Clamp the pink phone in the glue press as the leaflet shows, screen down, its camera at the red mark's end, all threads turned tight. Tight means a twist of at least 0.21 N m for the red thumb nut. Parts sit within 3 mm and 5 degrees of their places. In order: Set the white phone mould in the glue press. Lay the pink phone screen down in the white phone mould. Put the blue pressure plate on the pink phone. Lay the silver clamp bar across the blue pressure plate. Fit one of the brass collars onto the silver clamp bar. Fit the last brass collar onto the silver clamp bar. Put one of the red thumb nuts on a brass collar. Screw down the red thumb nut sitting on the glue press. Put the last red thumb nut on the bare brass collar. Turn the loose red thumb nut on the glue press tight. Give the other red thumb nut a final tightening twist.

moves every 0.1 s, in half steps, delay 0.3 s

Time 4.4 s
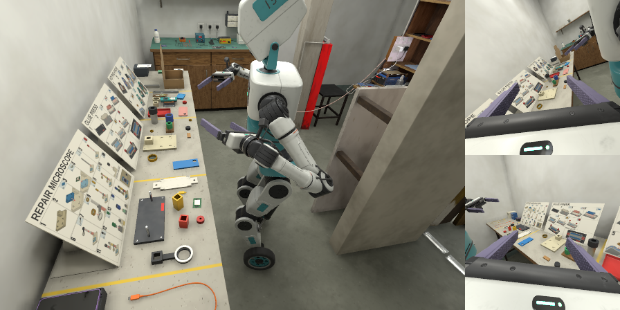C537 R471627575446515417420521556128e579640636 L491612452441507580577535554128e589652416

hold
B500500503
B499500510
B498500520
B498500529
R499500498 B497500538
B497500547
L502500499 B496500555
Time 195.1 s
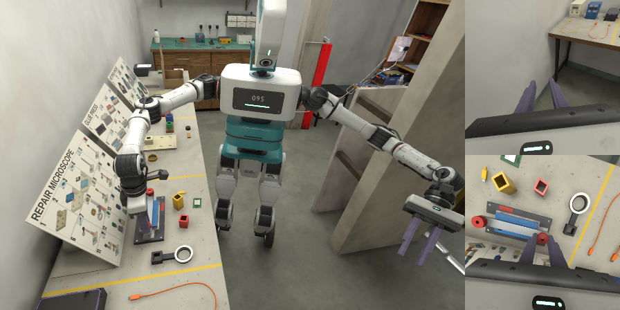C537 R436671376501600500522500403028e428602451 L631652342449560438423499563035e658625458

R501500497500604500500
R501500497500604500500
R499500498500604500500
R499500496500604500500e500492500
R499500496500604500500
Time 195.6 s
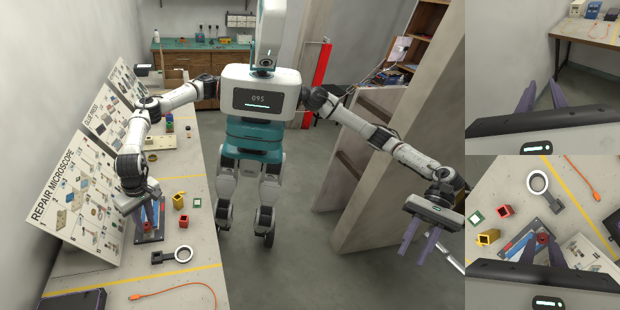C537 R436671377500600500430500429028e428602451 L631652342449560438423499563035e658625458

R499500496500604500500
R499500496498604501500
R499500496498604501500
R499500496500604500500
R497500497501604502500
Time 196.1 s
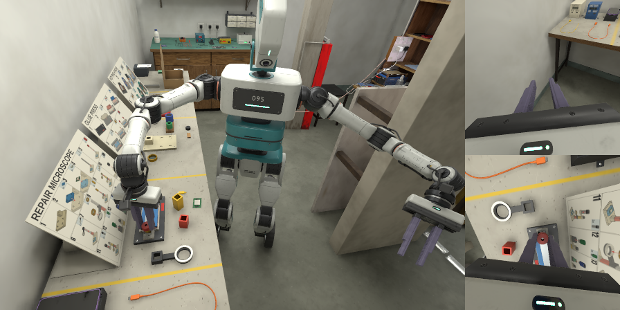C537 R437671377500600501402500521028e429601451 L631652342449560438422499563035e658625458

R497500497501604502500
R497500497501604502500
R497500497501604502500
R497500499501604502500
R497500499501604502500
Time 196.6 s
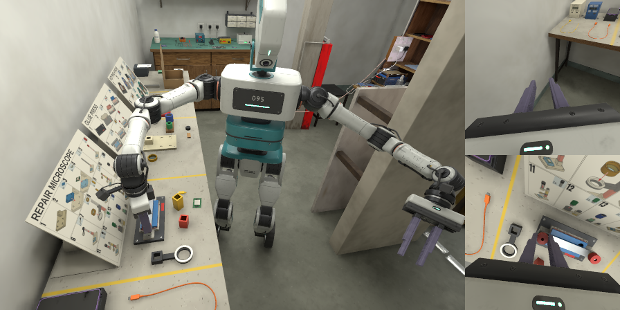C537 R437671376501600500465500594028e428601451 L631652342449560438422499563035e658625458

R497500499501604502500
R497500499500604500500
R497500499502598499514
R497498499502568499500
R498498501500536500500
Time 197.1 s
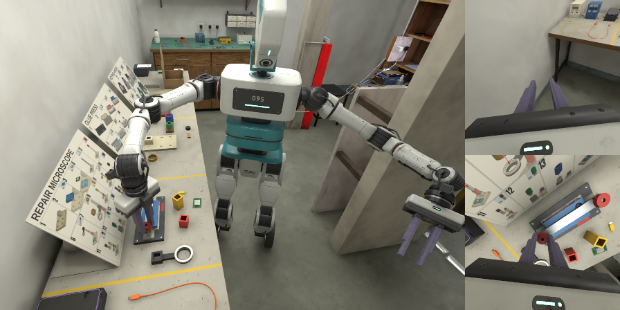C537 R437671376500600500560500580028e428601451 L631652342449560438422499563035e658625458

R498498501500514500500
hold
R502502499500500500500
hold
hold
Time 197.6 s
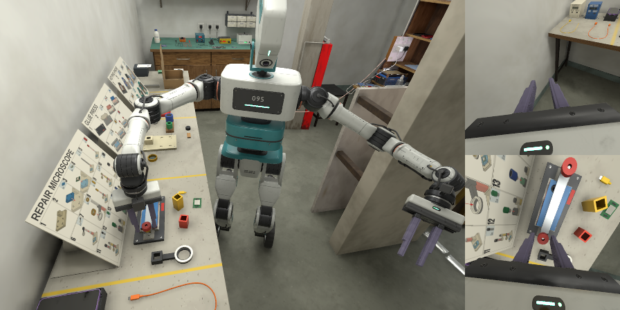C537 R436671376500600500593500537042e428601451 L631652342449560438423499563035e658625458

hold
R500502500
R500504500500492500500
R500504500500454500500
R500502500500414500500
R500500500500398500500
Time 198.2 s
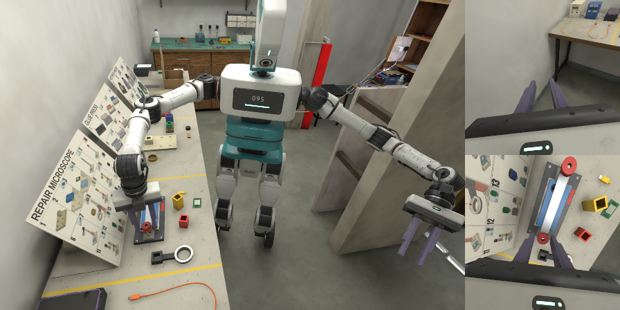C537 R437671376500600500592500538042e428602451 L631652342449560438422499563035e658625458

R500500500500394500500
R500500500500392500500
R500500500500394500500
R500500500498394501500
R500500500498392501500
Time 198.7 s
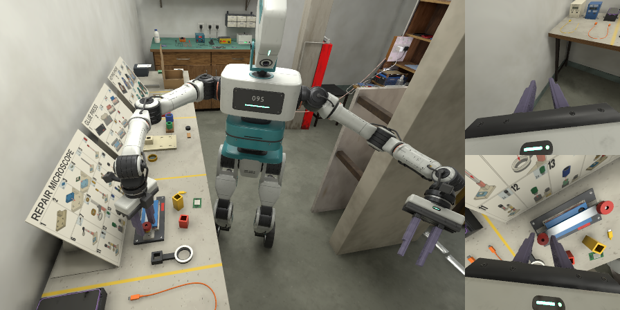C537 R437672376500600500532499595042e429602451 L631652342449560438422499563035e658625458

R500500500500394500500
R500500500500394500500
R500500500499394498500
R500500500499394498500
R500500500500394500500
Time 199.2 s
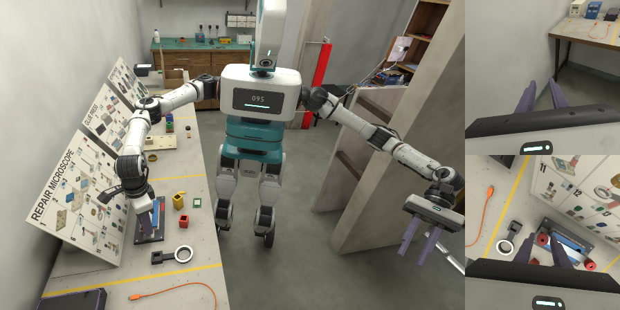C537 R437672376500600500436500576042e429602451 L631652342449560438422499563035e658625458

R500500500500392500500
R500500500500392500500e500492500
R500500500500394500500
R499498498499394498500
R500500500499394498500
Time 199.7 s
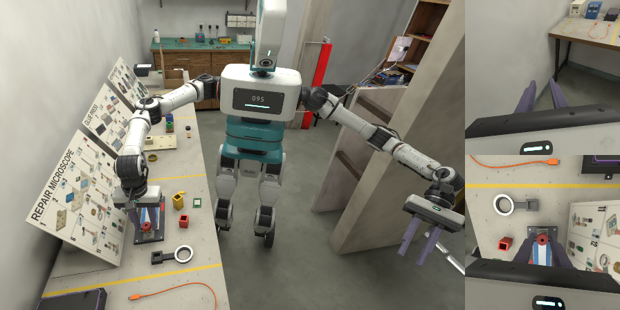C537 R437672376500600501401500484042e429603451 L631652342449560438422499563035e658625458

R500500500498394501500
R500500500498394501500
R500500500500394500500
R498500501500394500500
R500500500500392500500
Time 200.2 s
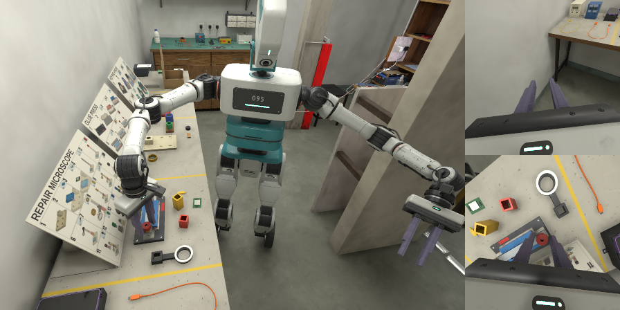C537 R437672376500600500463500407042e428602451 L631652342449560438423499563035e658625458

R500500500500392500500
R500500500500394500500
R500500500500394500500
R500500500500394500500
R500500500500400500460
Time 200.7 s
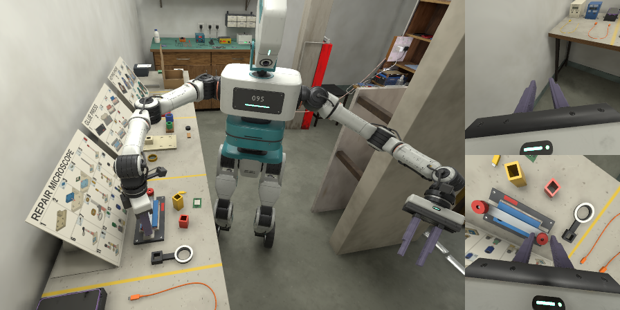C537 R437672376500600500561500421042e428602451 L631652342449560438423499563035e658625458

R500500500500430500460
R500500500500464500460
R500500500500486500500
R500500500500496500464
hold
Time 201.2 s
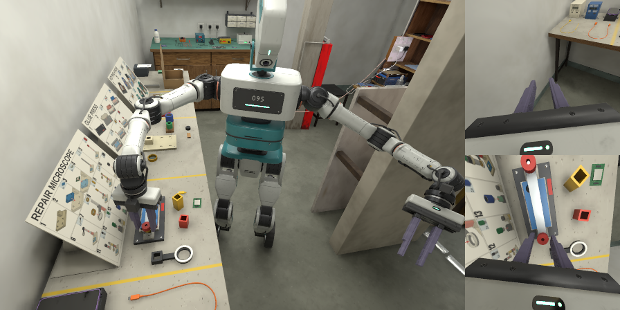C537 R437672376501600500600499491042e428602451 L631652342449560438423499563035e658625458

hold
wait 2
R498500501500546500500
R498500501501592502500
R500500500501606502500
R500500500500606500500
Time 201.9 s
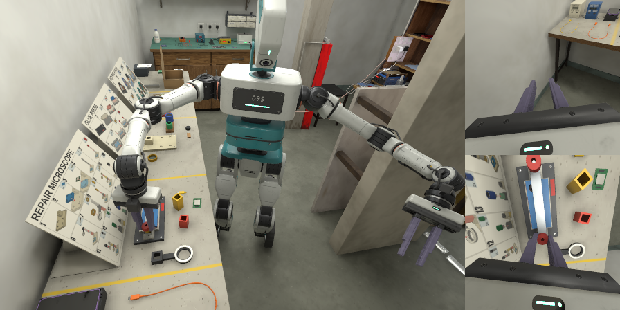C537 R437672376501600500600499490026e428602451 L631652342449560438422499563035e658625458

R500500500500606500500
R500500500503608501500
R500500500502608499500
R500500500500606500500
R502500499500606500500e501492497 Le501500502
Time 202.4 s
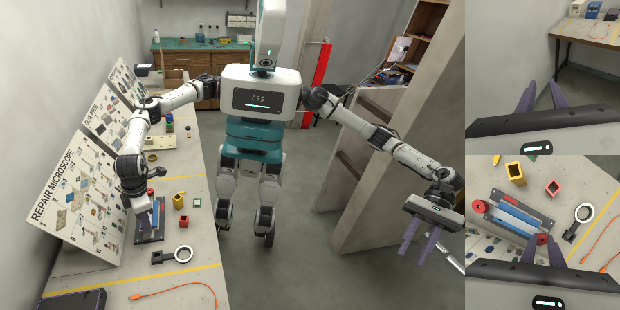C537 R436672376500600500544500410026e428603451 L631652342449560438423499563035e658625458

R501500497500606500500
R501500497500606500500
R501500497500606500500
R501500497500606500500
R499500498502606499500
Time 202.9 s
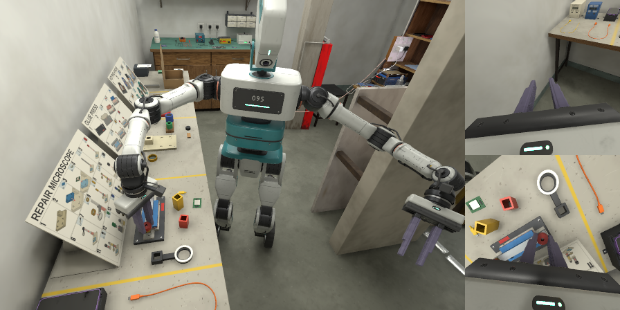C537 R436672376500600500446500416026e428602451 L631652342449560438423499563035e658625458

R499500496502608499500
R499500496500608500500
R499500496500606500500
R499500496500606500500
R499500496501608502500
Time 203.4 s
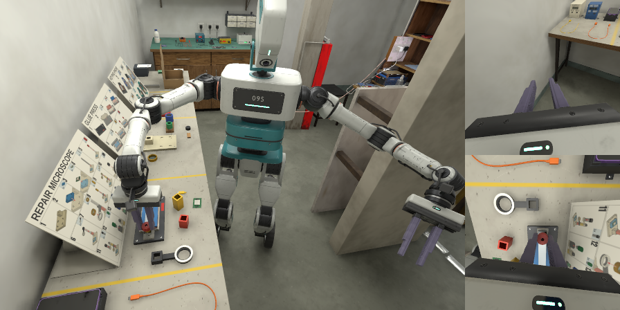C537 R437672377500600501400500503026e428602451 L631652342449560438422499563035e658625458

R499500496501608502500
R497500497501606502500
R497500497501606502500
R497500497501606502500
R497500497501606502500
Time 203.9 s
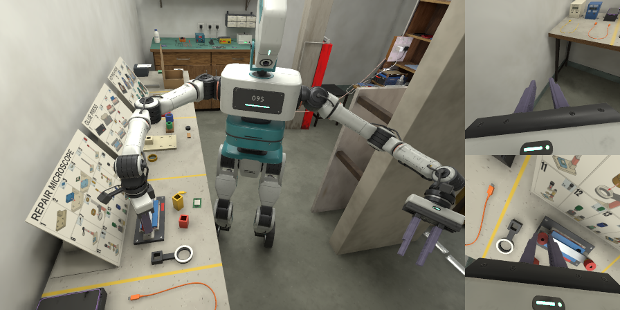C537 R437672376501600500451500587026e428602451 L631652342449560438423499563035e658625458

R497500499501608502500
R497498499503608501500
R497498499502606499500e503492497
R497498499500600500516
R497498499500570500500
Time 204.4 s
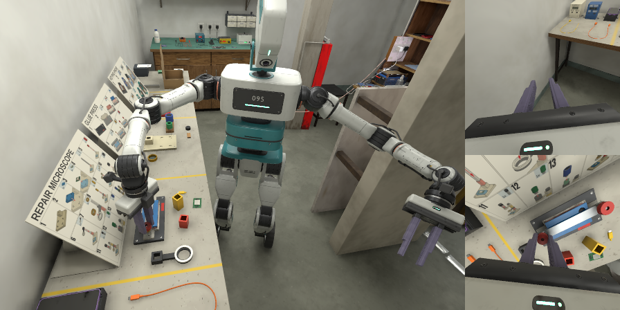C537 R437672376500600500550500587026e428602451 L631652342449560438422499563035e658625458

R498498501502536499500
R498498501502514499500
hold
R500500500500500500500
hold
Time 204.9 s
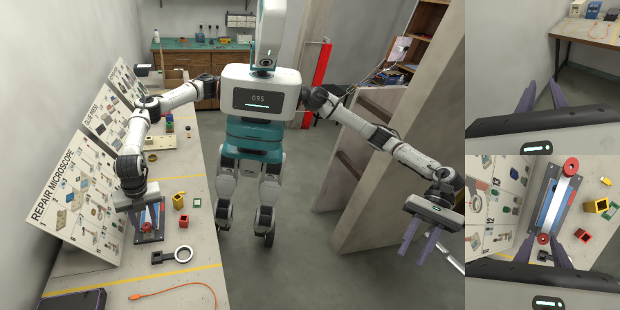C537 R436672376500600500592499538042e428601451 L631652342449560438423499563035e658625458

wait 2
R500500500500454500500
R500500500500408500500
R500500500500394500500
R500500500498394501500
R502500499498394501500
R500500500500394500500
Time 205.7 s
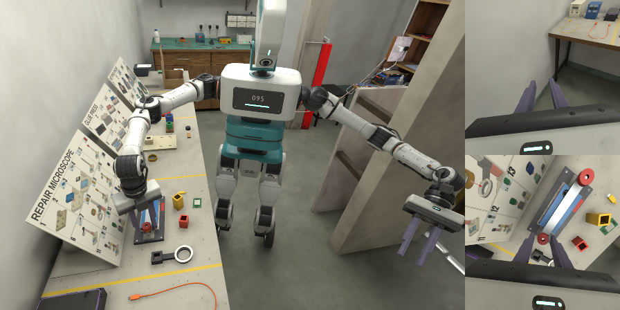C537 R436672376500600500574499567042e429601451 L631652342449560438423499563035e658625458

R500500500500394500500
R500502500500394500500
R500500500500394500500
R500500500500394500500
R500500500499394498500
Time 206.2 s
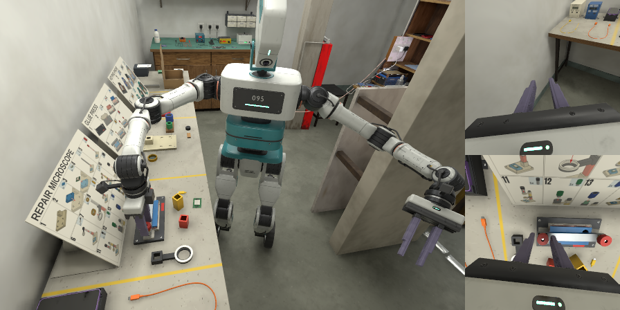C537 R437672376500600500481500598042e429602451 L631652342449560438422499563035e658625458

R500500500499394498500
R500500500498394501500
R500500500498394501500
R500500500500394500500
R500500500500394500500
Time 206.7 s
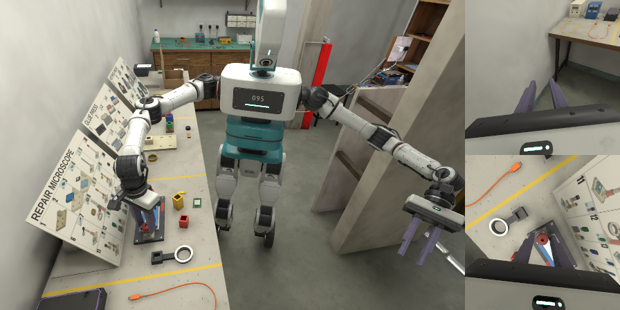C537 R437672376501600501406500535042e429602451 L631652342449560438422499563035e658625458

R500500500500394500500
R500500500500394500500
R500500500500392500500
R500500500500392500500
R500500500500394500500
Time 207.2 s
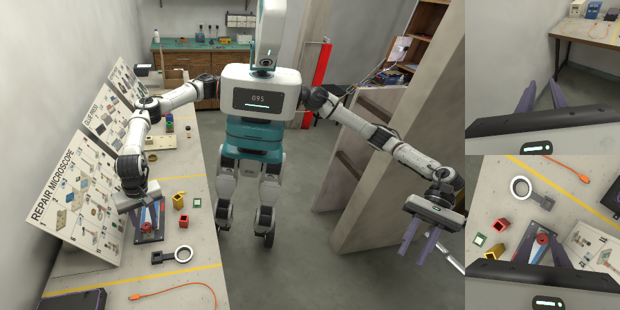C537 R437672376500600500422500438042e428602451 L631652342449560438422499563035e658625458

R500500500502394499500
R500500500502394499500
R500502500500394500500
R500502500500394500500
R500500500499394498500
